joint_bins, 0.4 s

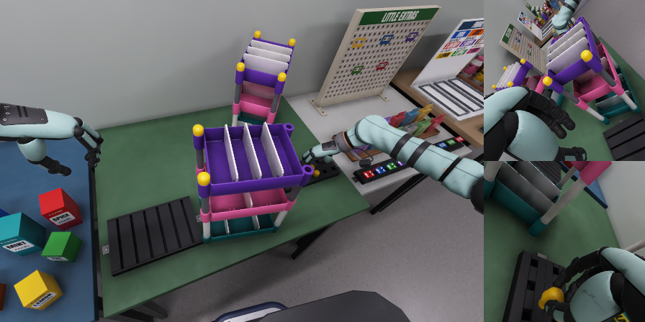R joints 44 42 -47 64 110 -65 -43, 529 -218 851, 1 -1 -100, 34 94 -1, 12, tips 16 29 103, 20 56 104, 2 52 102. L joints 26 65 7 108 137 -115 6, 402 338 1139, 0 0 -100, -42 91 0, 21, tips 13 -22 104, 18 -56 105, 3 -56 105. Torso joints 338. Base. Camera 154 175 1437, 58 -22 -79, -22 -97 11

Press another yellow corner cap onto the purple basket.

140 161 118 199 131 122 185 0 128 128 128 128 128 128 128 128 128 128 128 128 128 128 128 128 67 128 128 128 128 128 128 128 128 128 128 128 128 128
